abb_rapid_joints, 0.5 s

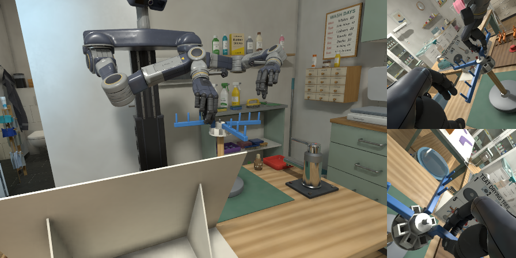R joints -15 69 -65 74 20 -104 68, 505 108 259, 3 -16 -99, 100 -3 3, 7, tips 15 36 124, 23 57 126, 6 58 125, -10 42 56, -22 42 51. L joints 94 84 -86 88 135 -65 -67, 444 376 322, 22 -27 -94, -60 72 -35, 40, tips 15 -19 125, 24 -74 125, 6 -74 125, -10 -40 66, -21 -39 59. Torso joints 711. Base. Camera 1178 -178 402, -92 32 -23, 34 94 -5
T_ROB_R: MoveAbsJ [-14.8,68.8,-65.4,74.3,20.4,-104.4,67.5], vmax, fine, tool0;
T_ROB_R: g_MoveTo 6.7;
T_ROB_R: Set_thumb [14.8,36.0,124.1];
T_ROB_R: Set_index [23.3,57.4,125.8];
T_ROB_R: Set_middle [6.1,58.0,124.9];
T_ROB_R: Set_ring [-9.9,42.4,56.1];
T_ROB_R: Set_little [-22.0,41.6,50.6];
T_ROB_L: MoveAbsJ [94.0,83.9,-85.6,87.9,134.6,-65.2,-66.8], vmax, fine, tool0;
T_ROB_L: g_MoveTo 39.6;
T_ROB_L: Set_thumb [15.2,-19.5,124.5];
T_ROB_L: Set_index [23.9,-74.1,125.3];
T_ROB_L: Set_middle [6.5,-73.9,125.0];
T_ROB_L: Set_ring [-9.8,-40.1,66.2];
T_ROB_L: Set_little [-21.5,-39.4,59.3];
Set_torso [710.7];
Set_base [0.0,0.0,0.0];

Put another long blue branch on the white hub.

T_ROB_R: MoveAbsJ [-12.3,66.5,-66.6,77.4,19.2,-101.0,66.7], vmax, fine, tool0;
T_ROB_R: g_MoveTo 0.0;
T_ROB_R: Set_thumb [16.9,55.3,116.6];
T_ROB_R: Set_index [22.2,46.6,121.9];
T_ROB_R: Set_middle [5.6,49.4,121.1];
T_ROB_R: Set_ring [-10.0,41.9,56.5];
T_ROB_R: Set_little [-21.3,40.8,51.0];
T_ROB_L: g_MoveTo 39.3;
T_ROB_L: Set_thumb [15.0,-19.5,124.5];
T_ROB_L: Set_index [24.4,-74.3,125.3];
T_ROB_L: Set_middle [5.7,-74.2,125.7];
T_ROB_L: Set_ring [-9.8,-40.4,65.6];
T_ROB_L: Set_little [-21.3,-39.4,59.3];
Set_base [0.1,0.1,0.0];
